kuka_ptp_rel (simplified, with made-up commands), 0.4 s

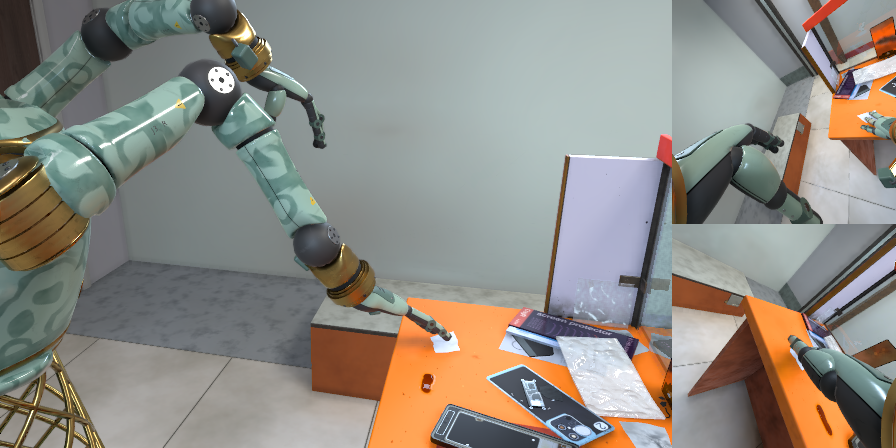R joints 118 -19 -21 105 -24 19 59, 461 -224 661, 0 0 -100, 94 -34 0, 24, tips 47 87 63, 22 118 84, 3 129 86. L joints 132 -2 81 73 97 82 -106, 423 -56 927, 0 0 -100, -100 0 0, 81, tips 13 10 103, 18 -89 104, 3 -89 105. Torso joints 491. Camera 36 -700 1070, 55 77 -33, 81 -59 -1

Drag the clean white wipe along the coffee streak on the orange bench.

R: PTP_REL {A1 -1.49, A2 1.01, A3 1.44, A4 -1.02, A5 6.01, A6 -0.06, A7 -6.33}
R: GRIP(23.8)
